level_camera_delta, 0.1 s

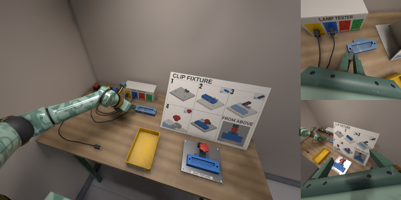R 382 221 163, -27 54 80, 92 -9 37, 110. L -104 515 495, 42 78 47, 75 -1 -67, 15. Base. Head 16 43. Camera 580, 0 68 73, 100 0 0

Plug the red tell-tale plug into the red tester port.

R500500500 L513501521501481500485 B500500500
